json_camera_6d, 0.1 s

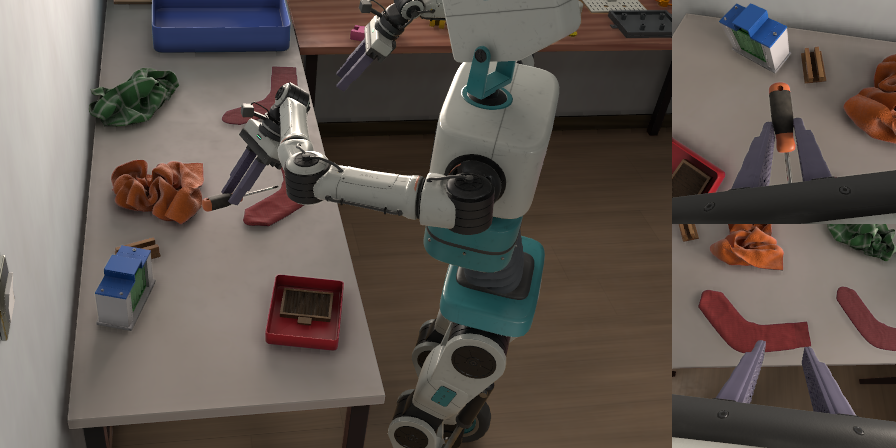R 18 -367 2206, -61 61 51, -1 -64 77, 50. L -236 -66 1976, -55 79 27, -52 -57 63, 26. Base. Camera 1403, 7 -77 -64
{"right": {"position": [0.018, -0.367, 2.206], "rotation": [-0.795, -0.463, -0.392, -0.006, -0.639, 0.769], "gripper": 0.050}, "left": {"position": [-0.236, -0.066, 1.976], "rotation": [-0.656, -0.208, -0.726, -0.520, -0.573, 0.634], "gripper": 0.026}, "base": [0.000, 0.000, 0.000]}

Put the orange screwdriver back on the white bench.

{"right": {"position": [0.018, -0.367, 2.206], "rotation": [-0.794, -0.464, -0.392, -0.006, -0.639, 0.769], "gripper": 0.050}, "left": {"position": [-0.237, -0.060, 1.981], "rotation": [-0.656, -0.208, -0.725, -0.520, -0.573, 0.634], "gripper": 0.000}, "base": [0.000, 0.000, 0.000]}
